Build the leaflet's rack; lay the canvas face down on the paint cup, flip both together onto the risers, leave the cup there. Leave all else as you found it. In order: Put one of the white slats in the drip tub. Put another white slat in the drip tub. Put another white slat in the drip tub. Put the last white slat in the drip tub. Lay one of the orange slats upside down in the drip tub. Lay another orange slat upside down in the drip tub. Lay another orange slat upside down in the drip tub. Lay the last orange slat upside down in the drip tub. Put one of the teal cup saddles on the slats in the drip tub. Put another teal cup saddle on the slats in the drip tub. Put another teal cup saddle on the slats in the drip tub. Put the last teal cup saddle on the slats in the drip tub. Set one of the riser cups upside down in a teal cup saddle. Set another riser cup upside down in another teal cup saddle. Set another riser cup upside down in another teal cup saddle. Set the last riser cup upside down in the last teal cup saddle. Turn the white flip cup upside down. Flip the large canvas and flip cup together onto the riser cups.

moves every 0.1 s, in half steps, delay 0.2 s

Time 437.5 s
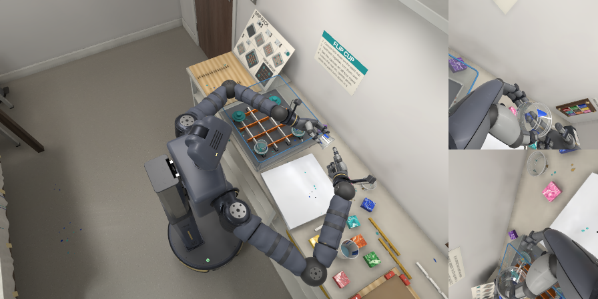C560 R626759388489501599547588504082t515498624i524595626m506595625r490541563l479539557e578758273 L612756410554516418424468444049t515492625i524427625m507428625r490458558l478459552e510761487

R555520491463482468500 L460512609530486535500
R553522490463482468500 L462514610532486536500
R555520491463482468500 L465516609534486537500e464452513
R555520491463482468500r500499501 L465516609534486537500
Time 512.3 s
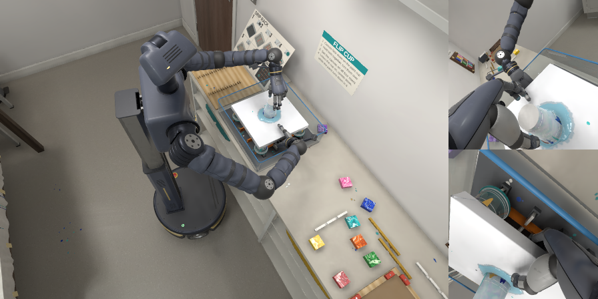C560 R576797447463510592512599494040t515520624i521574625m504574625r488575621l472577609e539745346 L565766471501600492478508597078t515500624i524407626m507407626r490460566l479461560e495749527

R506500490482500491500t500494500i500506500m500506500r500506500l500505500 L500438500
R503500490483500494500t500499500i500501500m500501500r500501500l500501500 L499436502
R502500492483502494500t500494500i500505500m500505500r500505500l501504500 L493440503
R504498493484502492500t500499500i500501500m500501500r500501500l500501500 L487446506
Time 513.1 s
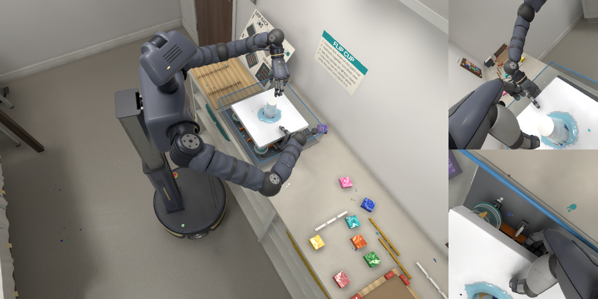C560 R579799443468538587522592467055t515512624i521582625m504582625r487583621l472584609e544735346 L562742472501600492478508597078t515500624i524407626m507407626r490460566l479461560e500738529

R501494498485502493500t500497500i500503500m500503500r500503500l500503500 L446476528
R499494497485502493500t500499500i500501500m500501500r500501500l500501500 L447476526
R502494497485502493500t500498500i500502500m500502500r500502500l500502500 L445476525
R503494495487500494500 L444476527502500501500
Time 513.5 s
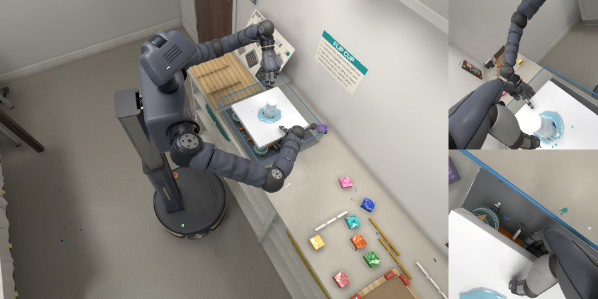C560 R579798442471550581526586456061t515509624i521585625m504585625r487585621l472588609e546731348 L550735478501600491478509597078t515500624i524407626m507407626r490460566l479461560e493738536

R501492494487500494500t500498500m500502500r500502500 L444476527
R503490495489502496500i500501500l500501500 L446476528
R503490495489502496500t500498500i500501500m500502500 L446476528
R503490495490500497500i500502500r500501500l500501500 L445476525
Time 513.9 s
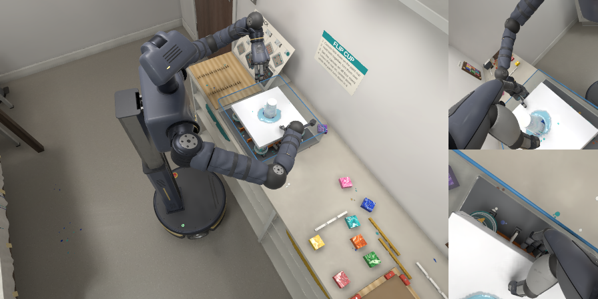C560 R580797441474560576530580447064t515507624i521587625m504587625r487587621l472590609e547727350 L538730484501600492478508597078t515500624i524407626m507407626r490460566l479461560e486736542

R503490495490500497500r500501500 L448476525e455478532
R501490494490502497500t500499500r500501500 L452478525e448468536
R500488496492500498500t500499500r500501500 L463484520e458474526
R502488497495500497500m500501500l500501500 L475490511e476488513
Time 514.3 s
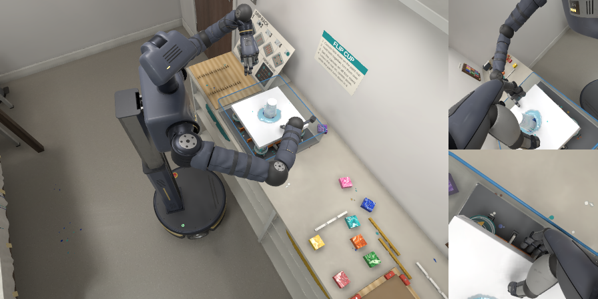C560 R581795439477566571531574441068t515506624i521588625m504588625r487589621l472590609e548724351 L526725490501600492478508597078t515500624i524407626m507407626r490460566l479461560e476733549

R502488497497500498500t500499500 L488494504
R502486497496500500500
R502484497
R501482498
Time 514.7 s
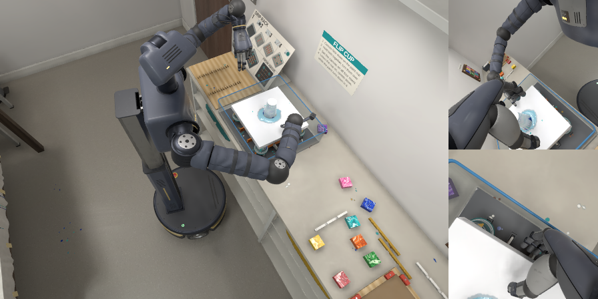C560 R581793438478570568533571437069t515505624i521589625m504589625r487589621l472591609e549721352 L520722493501600492478508597078t515500624i524407626m507407626r490460566l479461560e470730553

R500476500
R500468500
R501464498
R502464497e502474497
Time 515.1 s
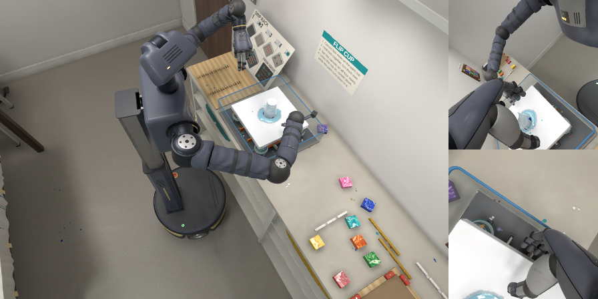C560 R581789438478571567533570436069t515505624i521589625m504589625r487589621l472591609e549719352 L520722493501600492478508597078t515500624i524407626m507407626r490460566l479461560e470730553

R501464498
R498462499
R500452500
R500442500
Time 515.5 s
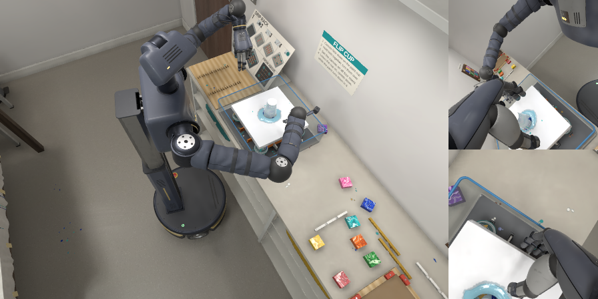C560 R582781438478571567533570436069t515505624i521589625m504589625r487589621l472591609e549714350 L520722493501600492478508597078t515500624i524407626m507407626r490460566l479461560e470730553

R496436488
R490434473
R486436454
R481436439
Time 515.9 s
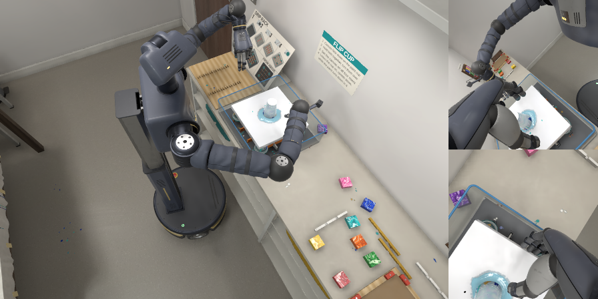C560 R581769437478571567533570436069t515505624i521589625m504589625r487589621l472591609e549709348 L520722493501600492478508597078t515500624i524407626m507407626r490460566l479461560e470730553

R477438433500500500500
R476438432
R477438433
R479440434
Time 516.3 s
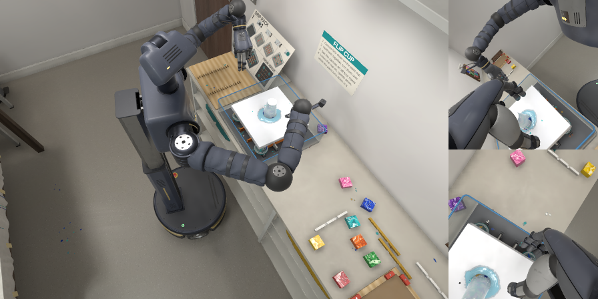C560 R577754424479571567533570436069t515505624i521589625m504589625r487589621l472591609e545702336 L520722493501600492478508597078t515500624i524407626m507407626r490460566l479461560e470730553

R482450445
R486462461
R492478479
hold
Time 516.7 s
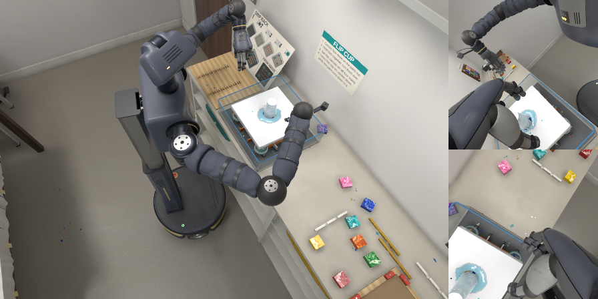C560 R573742410479571567533570436069t515505624i521589625m504589625r487589621l472591609e538698323 L520722493501600492478508597078t515500624i524407626m507407626r490460566l479461560e470730553

hold
hold
hold
hold
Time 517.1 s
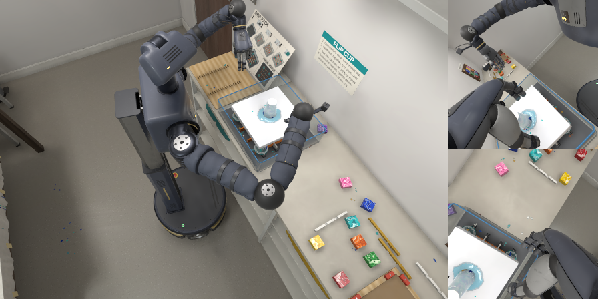C560 R572739408479571567533570436069t515505624i521589625m504589625r487589621l472591609e536697321 L520722493501600492478508597078t515500624i524407626m507407626r490460566l479461560e470730553

hold
hold
R500500500
hold
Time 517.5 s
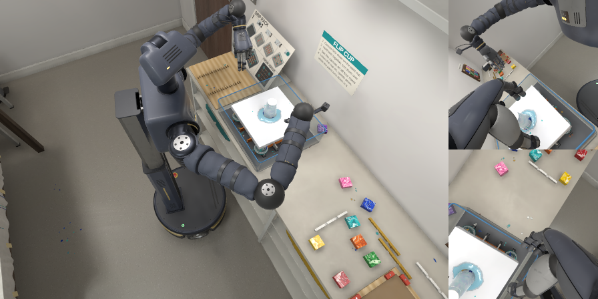C560 R572739407479571567533570436069t515505624i521589625m504589625r487589621l472591609e536697321 L520722493501600492478508597078t515500624i524407626m507407626r490460566l479461560e470730553

hold
hold
hold
hold
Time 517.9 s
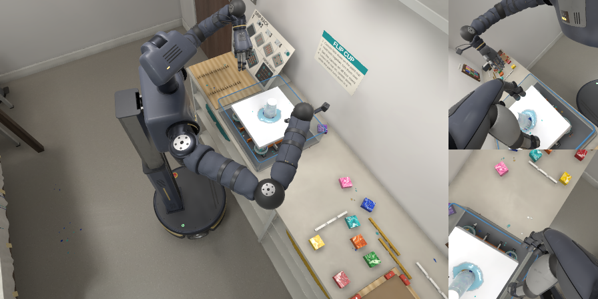C560 R572739408478571567533570436069t515505624i521589625m504589625r487589621l472591609e536697321 L520722493501600492478508597078t515500624i524407626m507407626r490460566l479461560e470730553

hold
hold
hold
hold
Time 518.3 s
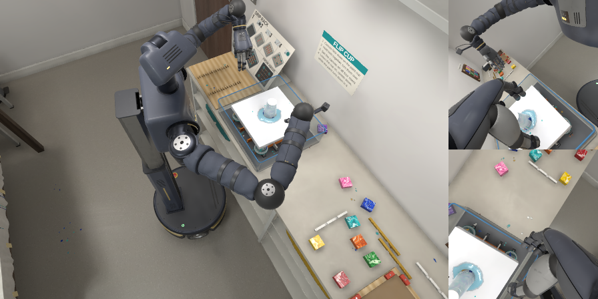C560 R572739407479571567533570436069t515505624i521589625m504589625r487589621l472591609e536697321 L520722493501600492478508597078t515500624i524407626m507407626r490460566l479461560e470730553

done
